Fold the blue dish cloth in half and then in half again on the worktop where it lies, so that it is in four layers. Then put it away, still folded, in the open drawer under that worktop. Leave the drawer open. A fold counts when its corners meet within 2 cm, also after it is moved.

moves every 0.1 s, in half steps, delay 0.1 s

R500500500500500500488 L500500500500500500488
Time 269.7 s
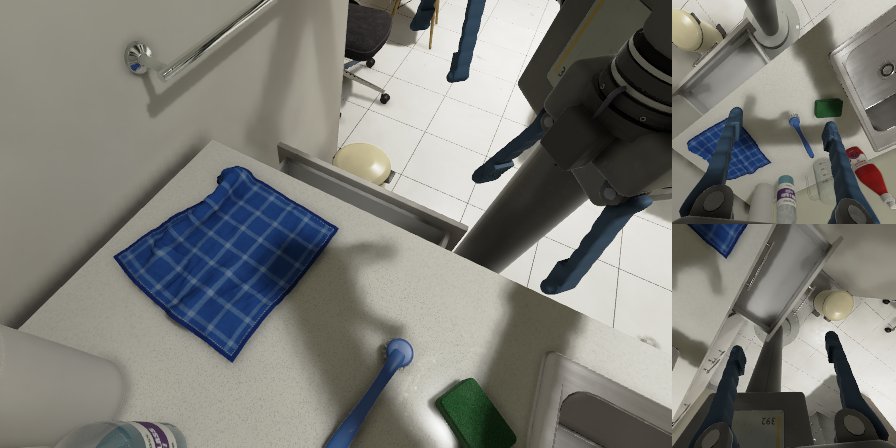C559 R543583380500600500471500596124e530535461 L552581297500600500529500404124e583551228

R496506495500510500500 L490506497
R488514487500526500476 L475516493499500503476e506496498
R475532471500546500500 L445532487e507492497
R462550453500564500489 L414550478500498504489e502498499
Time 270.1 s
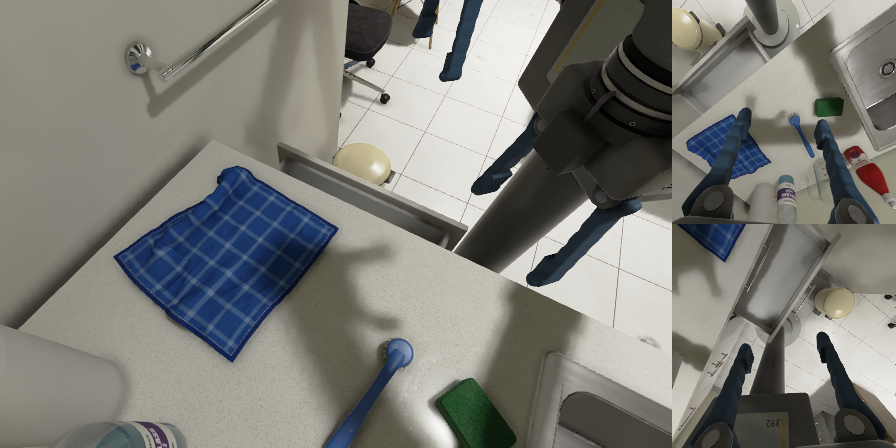C559 R542585378500600500482500598100e528537459 L549583296499600499529500404100e583551228

R446568435500576500500 L380570470500498504500
R435584423500584500488 L354586464499498507488
R428594412500588500500 L337598460499498507500
R424600408501590502488 L328606457499498507488
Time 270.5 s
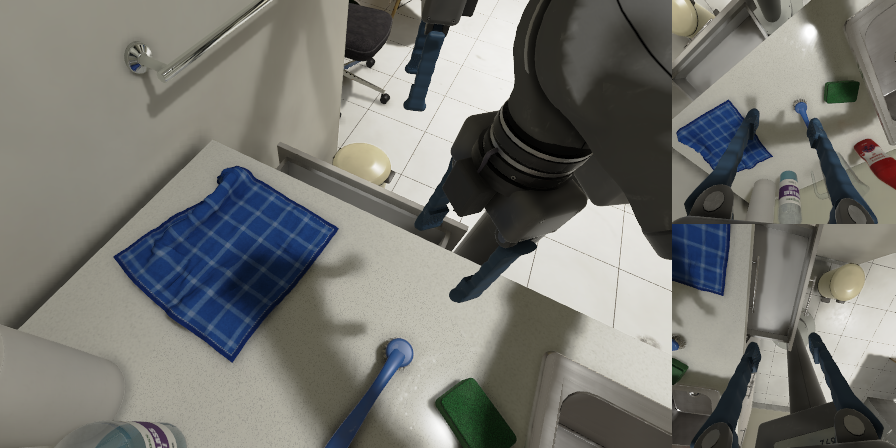C559 R533597367500600500525500597077e523544449 L529595291498600499530500405077e580554229

R424600408501590502500 L327606455499498507500
R426596411499586503494e474578418 L334604457497498508494
R430592416499580503500 L342598460497498508500
R434590421499574503493 L350594463497498508493
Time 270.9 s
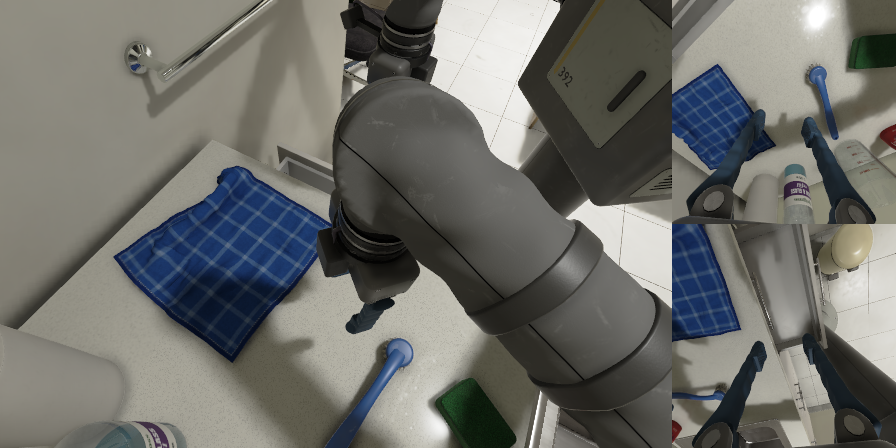C559 R522612353501600501566499575059e518556435 L503611284496600498531500405059e571560235

R434588421499568503500 L354592464e436550556
R435588423499564503493 L354592464499498507493
R435586425499560503500 L358590464499498507500
R439580429499558503493 L366584465499498507493
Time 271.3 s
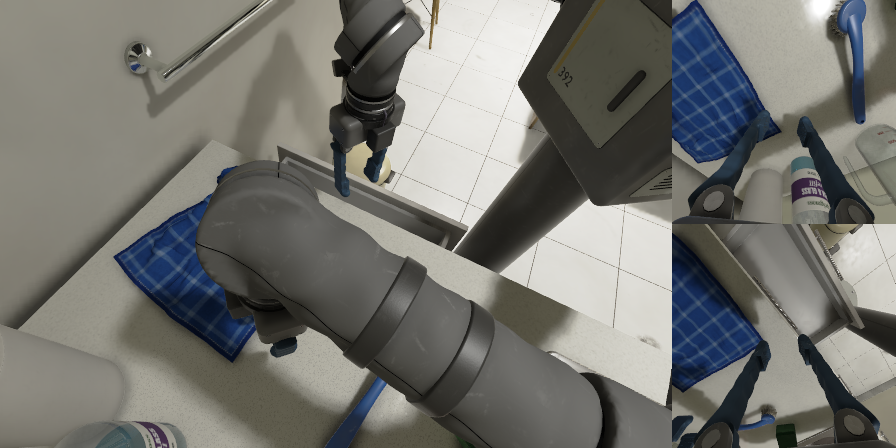C559 R512626340501600501588499547045e517566423 L480625278494600498532500405045e559567245

R450568440499552503500 L387572472499500507500e443524572
R462552453499546503500 L415556480499500507500e455504561
R475534469499534503500 L443536486e471492542
hold
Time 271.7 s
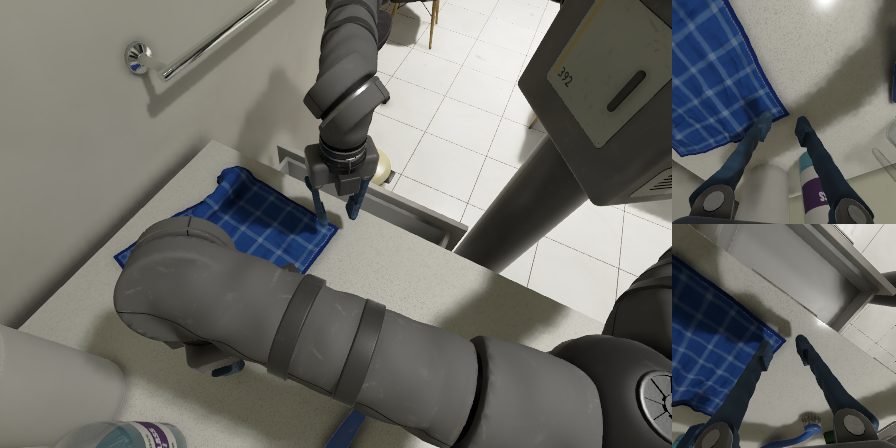C559 R505635332501600501598499522038e518572414 L465635274492600497533500405038e551569255

R493508494498510501500
R497502497498504501500 L494502500499500503500
hold
hold
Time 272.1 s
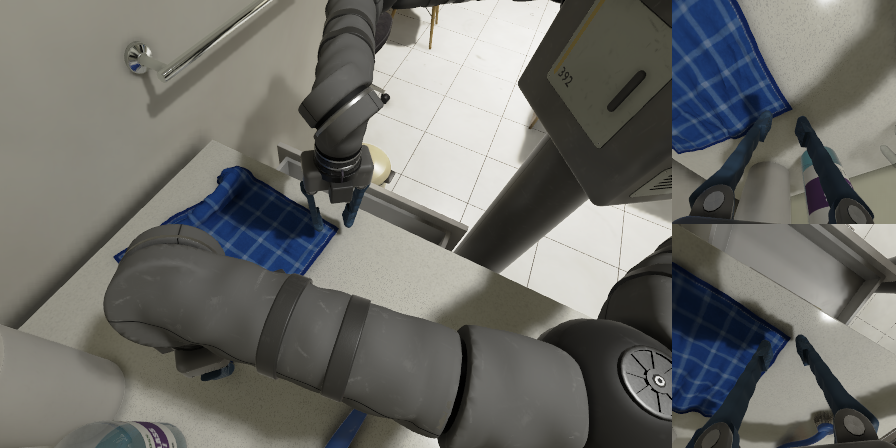C559 R504636331500600500598500518038e518573413 L463636274490599497533500405038e550568256

R500502500 L500502500
R501510502 L503510501
R501520504 L505520502
R501532504 L508532503
R501538504 L509538505
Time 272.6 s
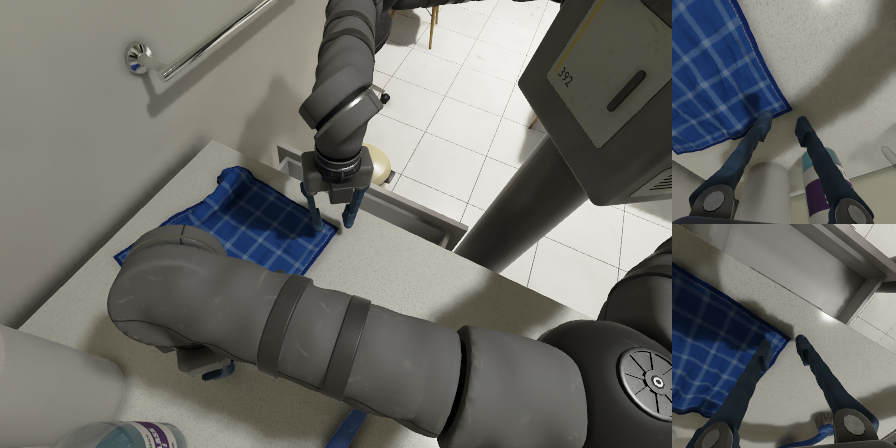C559 R504638331500600500598500518038e519575414 L463638274490599497533500406038e551569256

R501538504 L506538504
R501532502 L503532503
R500524500e503522501 L500524500
R500518500500500500491 L500518500500500500491
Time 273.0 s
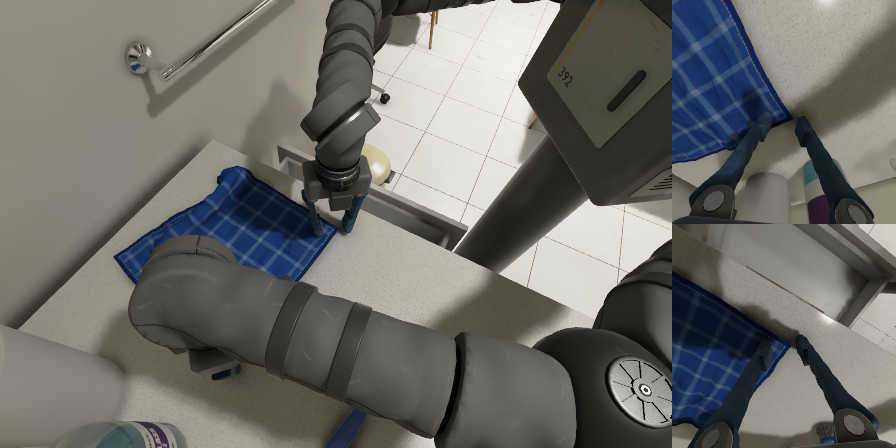C559 R504644332500600500598500518038e519578414 L464644275490599497533500405038e551572256

R497512499 L499512503
R494510500500500500482 L499508507500500500481
R491510499 L497508510
R490510497499500498479 L498508512500500500473
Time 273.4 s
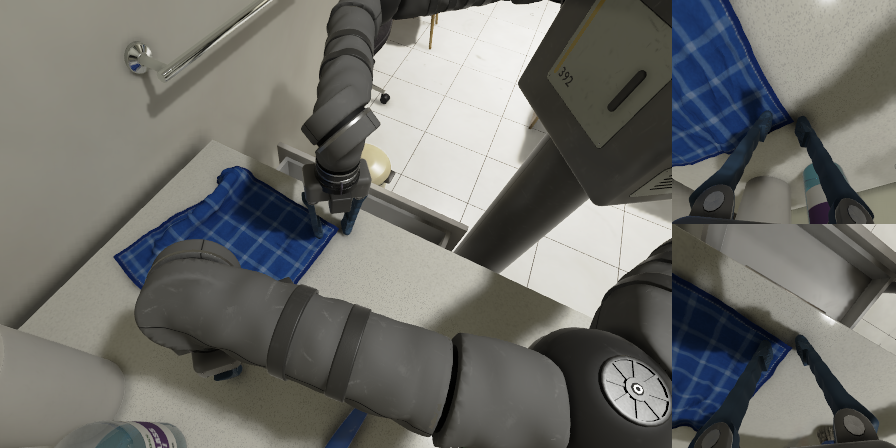C559 R504644332499600500598501517021e519579414 L464644275490599497533501405032e551573256

R490510497 L497508510
R490508497502500499495 L497506510498500501495
R488510498 L498506512500500500495
R489510500 L497506510
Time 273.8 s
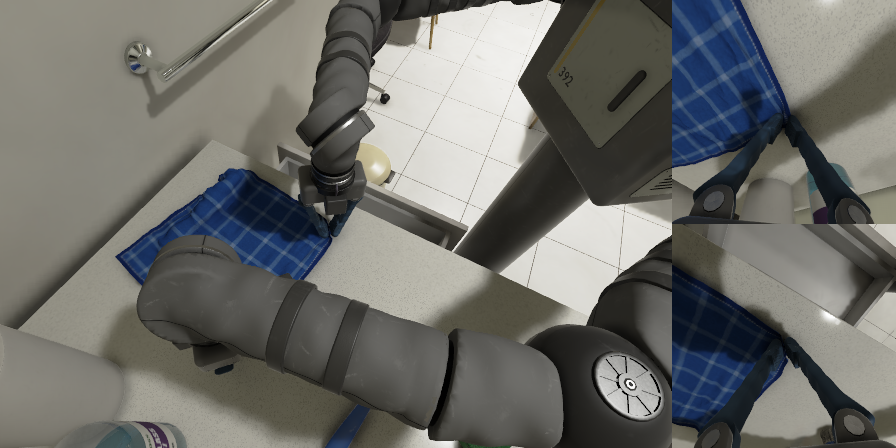C559 R502645331500600500598500517002e519579413 L464645277490599497533500406002e550573257

R492510501500500500500 L499506507
hold
hold
hold
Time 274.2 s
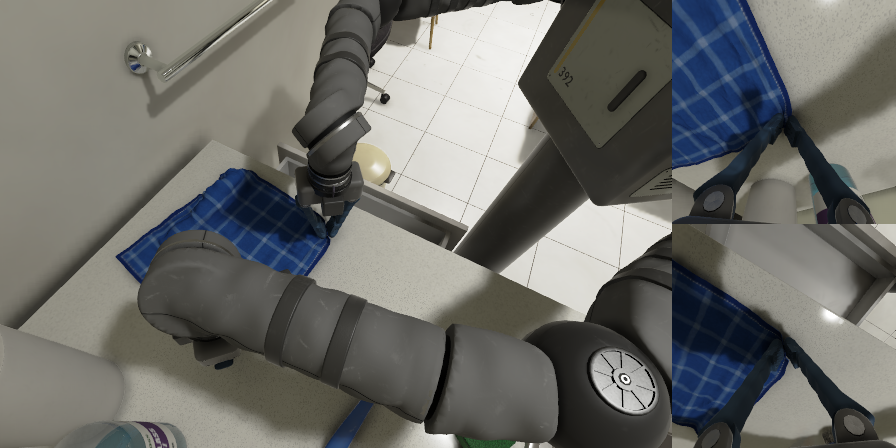C559 R501645331500600500598500518002e519579413 L463645278490599497533501406002e550573257

hold
R493494505500490500500 L499490503499486498500
R488474509500478500500 L498472505501472497500
R483442516500466500500 L495440509501456497500
R478410522499458498500 L498410512503444497500
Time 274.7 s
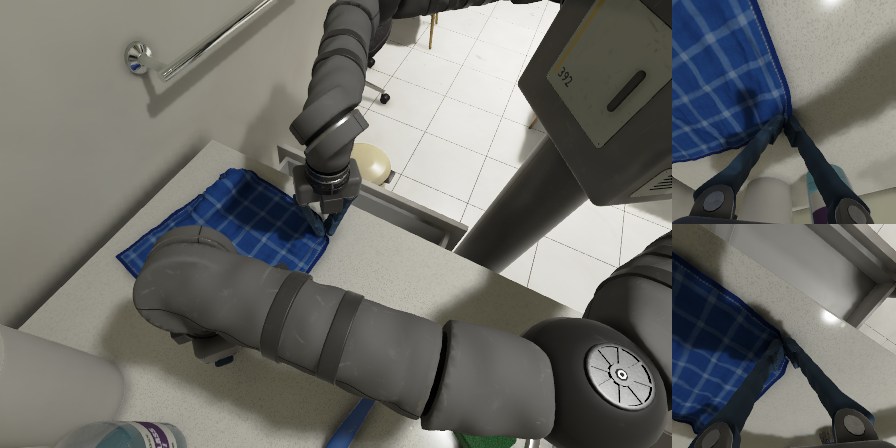C559 R500642332500600500597500526002e519576414 L463642279491600496543501410002e549571258

R478390526499452498500 L503390512505436496500
R478380530499448498500e496414523 L515380511505430496500
R485376543500444500500e499412535 L551376508505426496500
R490374556500444500500e501410547 L596374509505422496500e550444431
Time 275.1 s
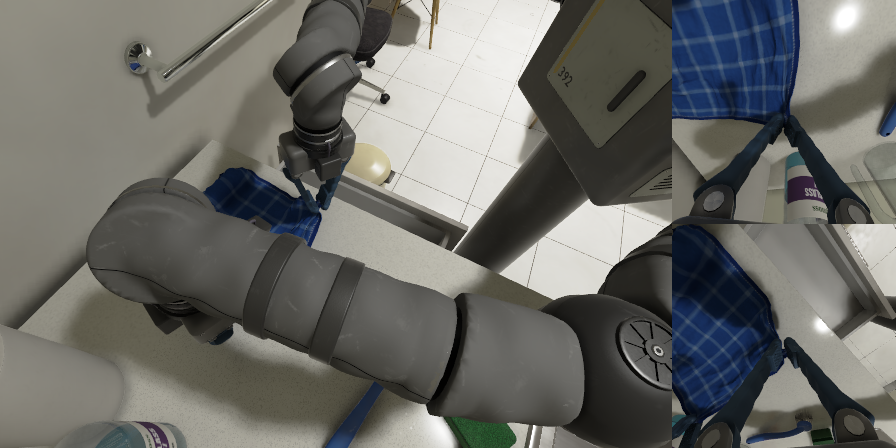C559 R496622338500600499584500555002e518563418 L467622281495600496576502435002e549562259

R492376566502446499500e505410556 L651376517505424496500e580452399
R492378572502448499500 L694380528507428495500
R490380571502450499500 L727382551506430493500
R488378567500450500500 L753380578506426493500
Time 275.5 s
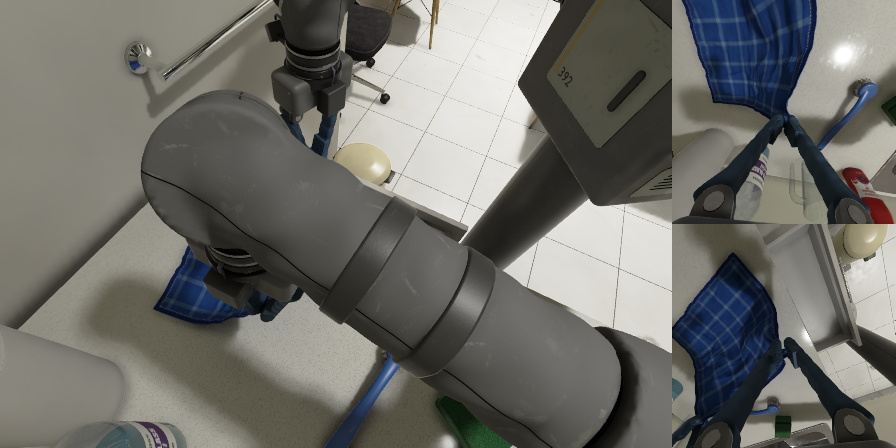C559 R495603349500600500565500576002e519549427 L496602286496600498595503470002e563555242

R486384562500450500500 L749384605506424493500e563472449
R486394557500454500500 L719396621504424494500e521478487
R487408555502458499500 L679410635503422492500
R489418554501462497500 L642420646503420492500e442470560
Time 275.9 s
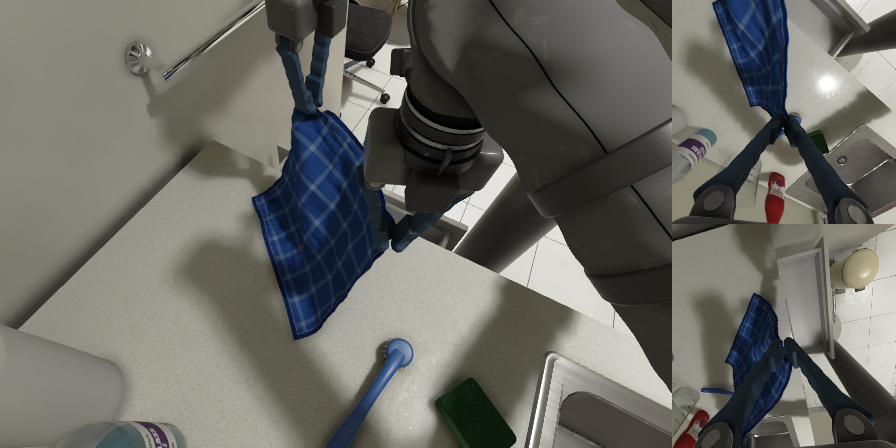C559 R493588357500600500547501588002e522537434 L525587303497600499600503507002e569550237

R493426557502466499500 L619428651502418495500e426460585
R497434557500470500500 L601434651502420495500e424450600
R501444551500472500500 L585446636501424497500e432448600
R504458542500476500500 L566458616501432497500e443460594
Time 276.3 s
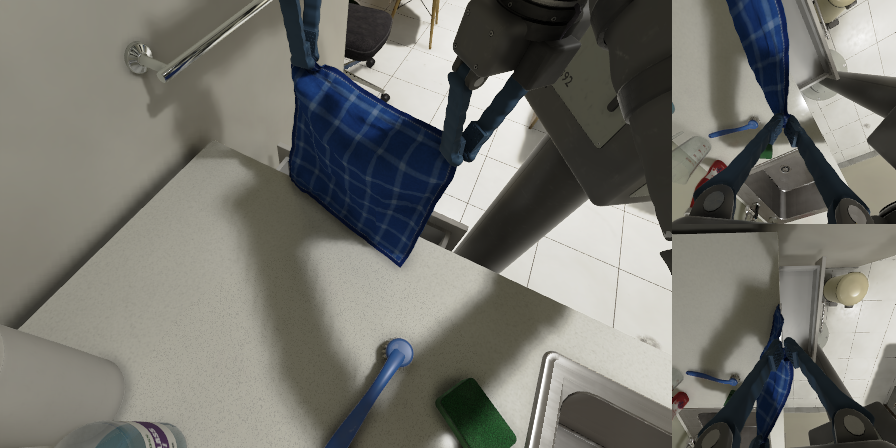C559 R492577365500600500530500595002e526529440 L542577326499600499588501548002e558543251

R504480531502482499500 L548482587501448497500e454484574
R504508520502488499500 L530508559
R503540514 L519540538
R504568509 L512568523
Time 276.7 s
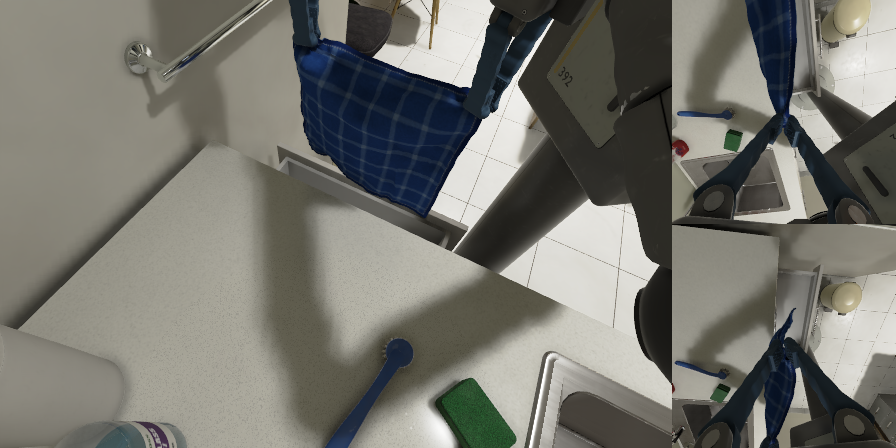C559 R492576369500600500522500598002e527528443 L548576338500600499575501567002e552542261

R502582506 L509582516502498499500
R503582503 L507582512
R497568493498500501500e484550509 L499568498
R488550477497500503500 L489550478
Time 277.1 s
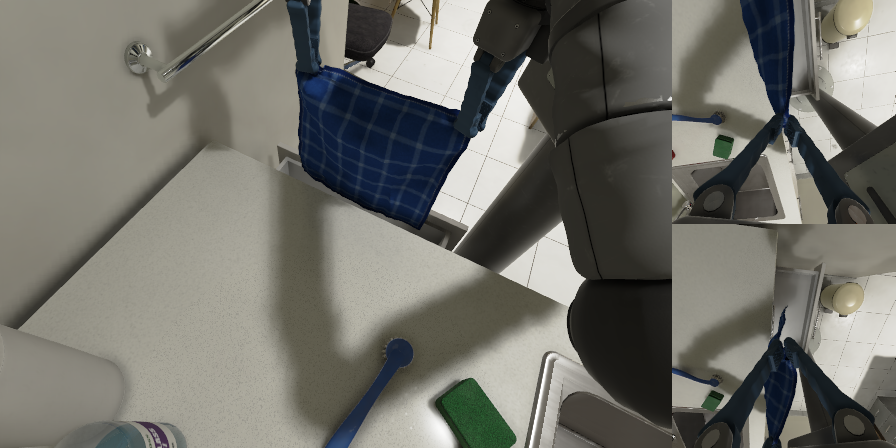C559 R493588370500600500522500598002e525536446 L549588340500600500574500567002e549551261

R473536448495498504500 L471534449
R456524416496498506500 L454524417
R441518390494496507500 L442518392
R432516374492496507500 L432516374e581508401
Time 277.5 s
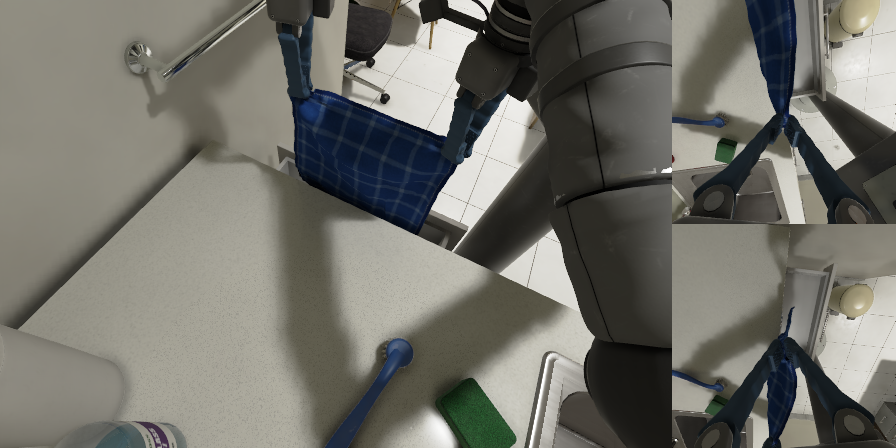C559 R487593360498600498521502598002e522540436 L543593329500600500574500567002e555554251

R429518371492494507500 L431516370
R434520378491494510500 L433518376
R437522385491494510500 L439522385
R442524394492496512500 L442524394
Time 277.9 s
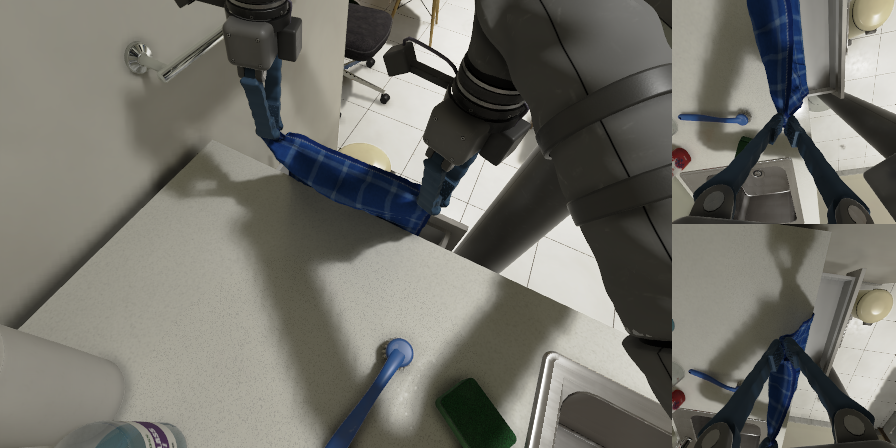C559 R477596340495600494518507598002e521542416 L533596310501600501574499567002e568555238

R445528401491496510500 L448528402
R452532412491496510500 L452532412
R457542425491496510500 L459542424
R464556437491496510500 L466558436
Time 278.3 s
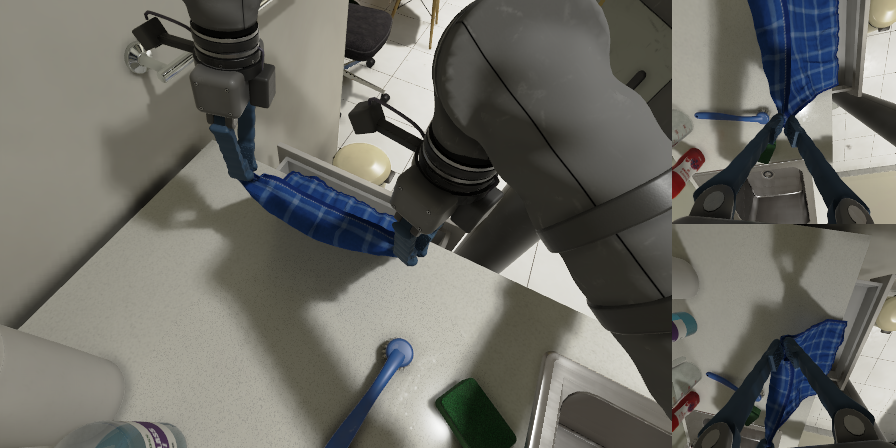C559 R469601325491599489515512598002e523547400 L525601295501600500574499567002e576557232

R471568449493496509500 L473568448
R478568461495496509500 L480570461
R485554474496498506500 L487556473
R491534484
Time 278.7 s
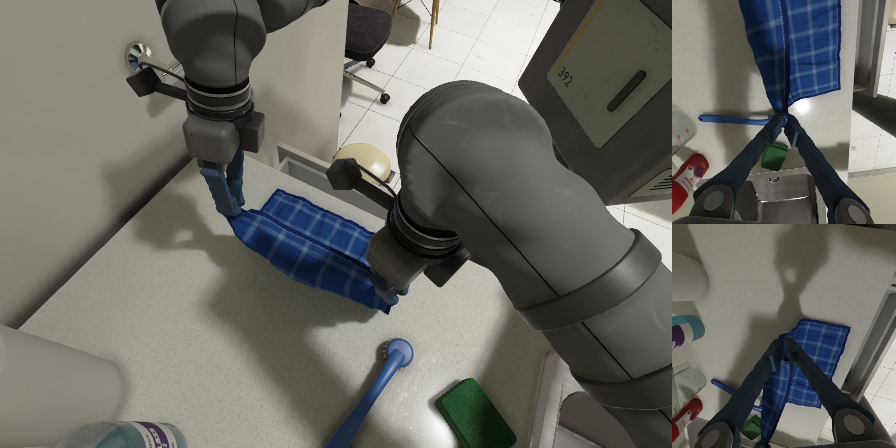C559 R465611318487598486513516598002e524554394 L522611288501600500574499567002e579562229

hold
R497504499499500503500
R500500500
R500500500
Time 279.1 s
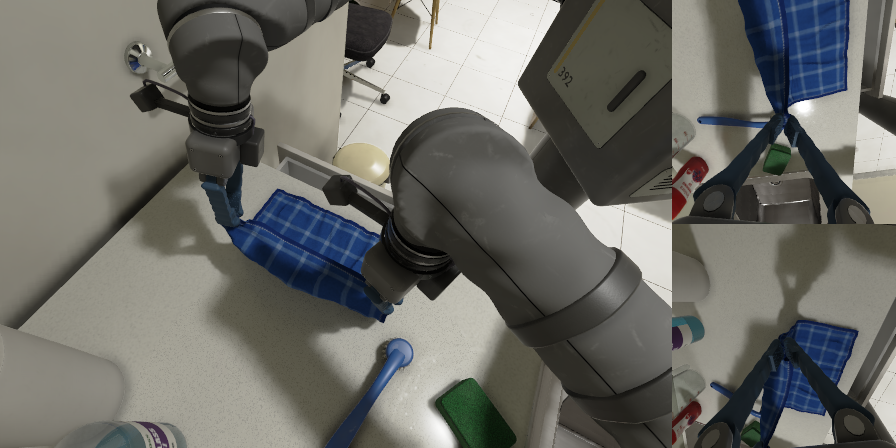C559 R465613317486598485513517598002e524555394 L521613287500600500574500567002e579563229

hold
hold
R509502518501496497500 L507502517500502500500
R516504535503494497500e483504548 L517504536500504500500
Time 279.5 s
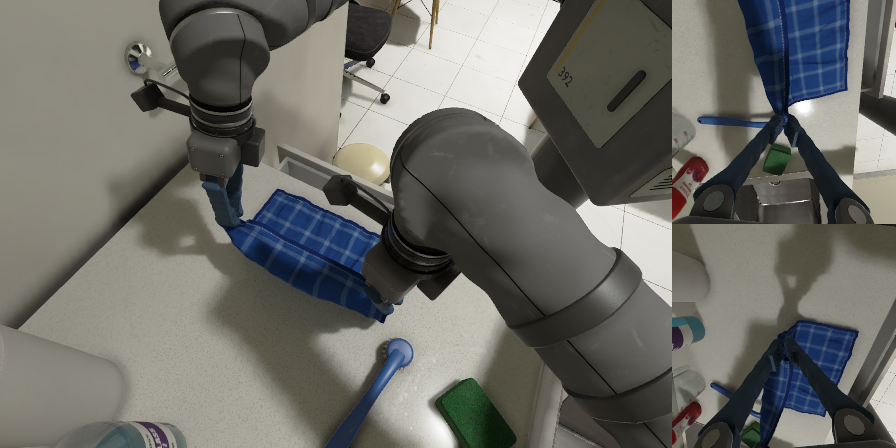C559 R465613318486598485512517598002e524555394 L522613287500600500574500567002e579563229

R525510557505492496500 L525508557500506500500
R532516569507490495500 L533514571500506500500
R537526576507488495500 L536524578500508500500
R539536581508486493500 L540536583500508500500
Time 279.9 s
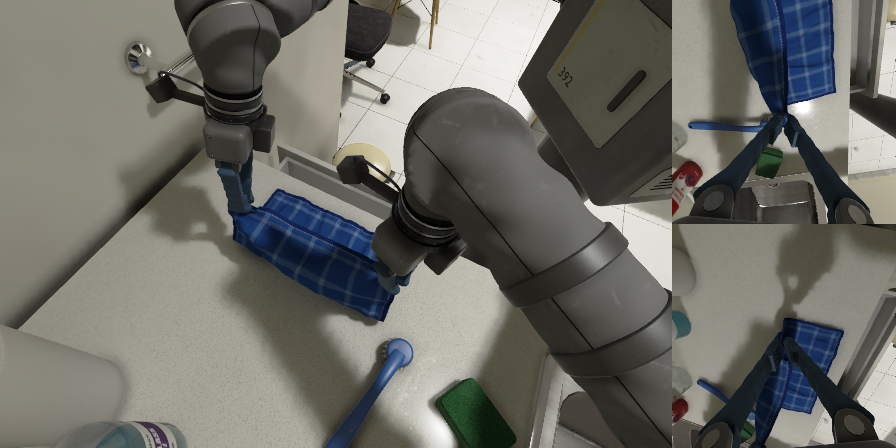C559 R469615327488598487508514599002e520556407 L526615297500600500576500565002e575564231

R539550581510486492500 L538548584500510500500
R536560578510484492500 L536558580502510499500e460546533
R533570571510484492500 L533568573502510499500
R527576562510484492500 L528576564502510499500
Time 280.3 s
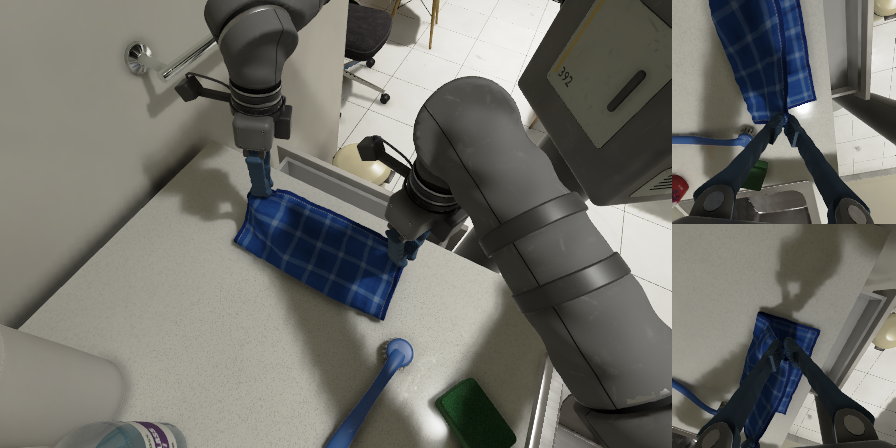C559 R475624340492599491500509600002e518559420 L531623310500600500580500560002e569570236

R522578549510484492500 L523580551500510500500
R516578539510486492500 L516580539500508500500
R510574526510486492500 L510574526500508500500
R507566517508488493500 L505566517502508499500
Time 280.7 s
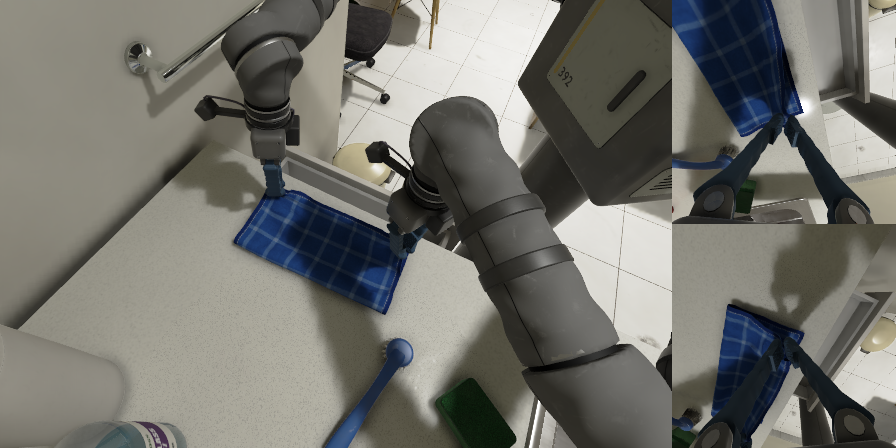C559 R478637347498600497491503600002e517564423 L534637318500600499583500556002e565578240

R504552509509488494500 L502552510502508499500
R502538506507490495514 L502538506500506500514
R499522509e500516494 L504522505
R496510512502496499530 L511512506500502500530
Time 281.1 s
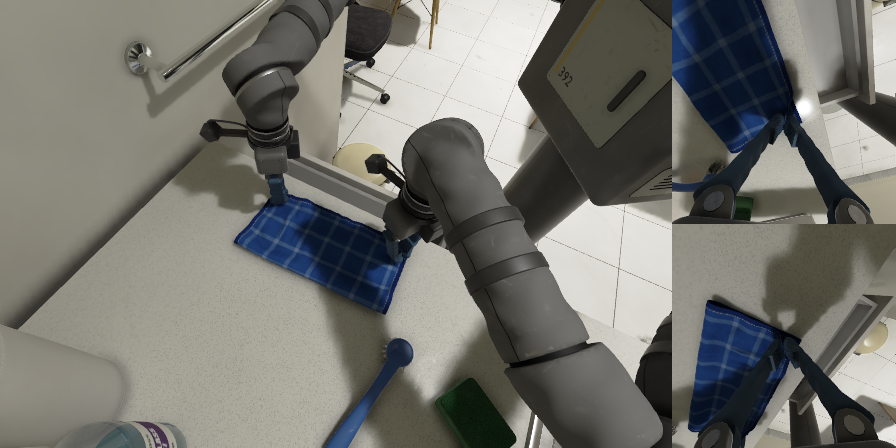C559 R478643348500600500486500599006e517567421 L535643319500600500584500554002e565581241

R496504517 L516504509
R497498519 L518498508
R498486516 L516486507
R499472513 L511470506
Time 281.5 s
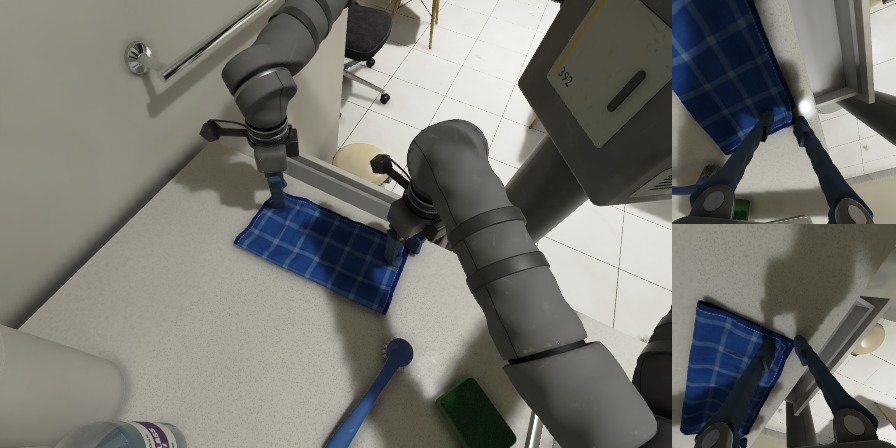C559 R477643351500600500486500599032e517568423 L537643320500600500585500553032e565582241

R499460507 L506460504
R498456505 L505456502
R499466503 L503468501
L502482499500500500500
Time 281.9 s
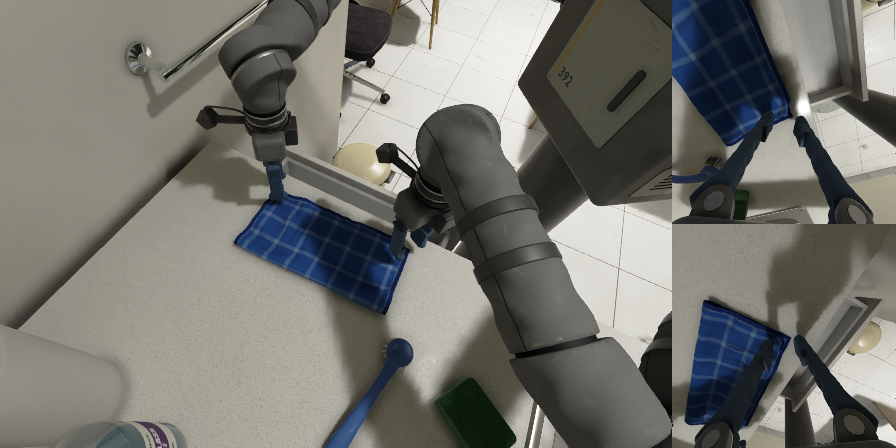C559 R477637352500600500485500599032e517564425 L538637320500600500585500553032e564578241

hold
hold
hold
R501486513500502500500 L492494501500480500503
R503470525 L484488502500458500507
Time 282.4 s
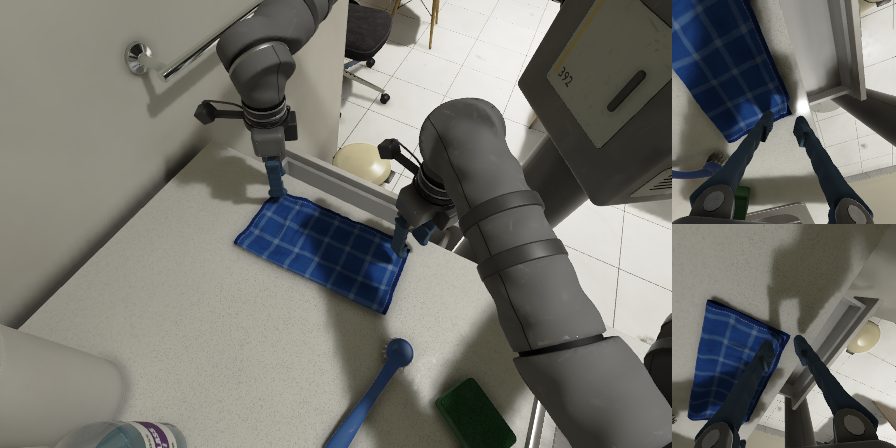C559 R477636352500600500485500599032e517563425 L538636320500600500585500553032e564578241

R506450547 L472480505500432500500
R510440563500502500500 L462476507500416500511e486516519
R513446575 L451474507500406500500
R514458585 L445474507500400500514
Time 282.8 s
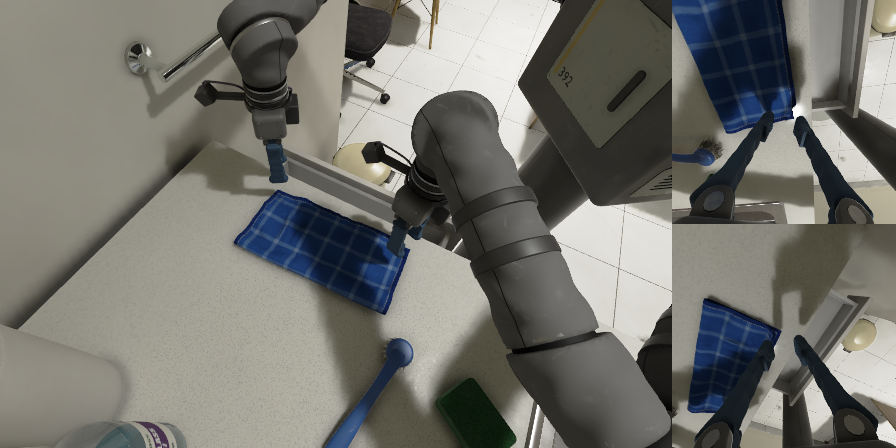C559 R478627360499600500487500599032e518558434 L533632321500600500555500583032e562580244

R516472599 L440480507498398501500
R517482614 L438490507498398501515
R520488626e532494617 L433502510500394500500
R522490631e539498618 L426510508500390500500e475518534
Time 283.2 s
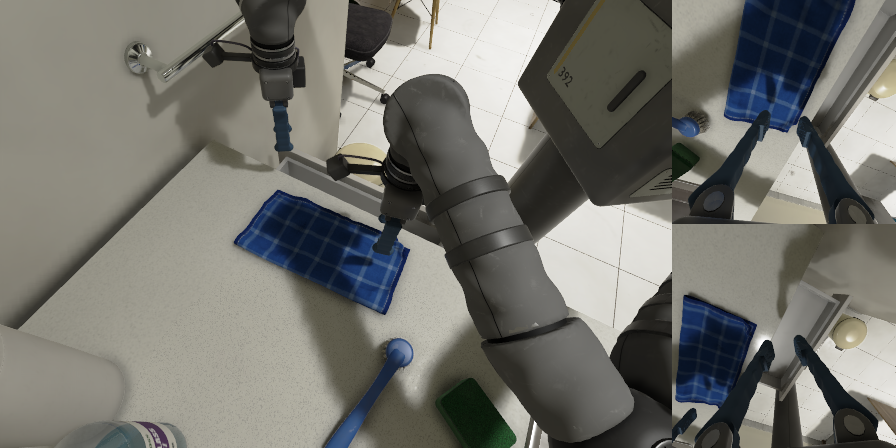C559 R480624375499600500487500599032e521555450 L524630322500600500510500600047e558582248

R522492629 L418518509500388500500e474506536
R520494619 L416522510498388501503e472502537
R515496597 L418524509498390501500e472498537
R512498573 L424522509498394501500e475504536
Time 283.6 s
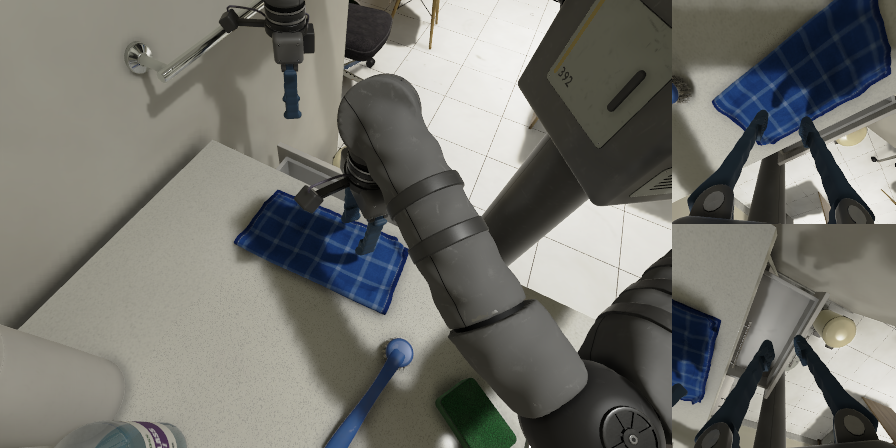C559 R483623394499600500487500599032e528555468 L512633323501600500451500587050e554583254

R508498542 L438518507499406503500e481500529
R504498522 L455514505499420503500e487502520
L473508502499446503500e492500512
L486504501501470502500
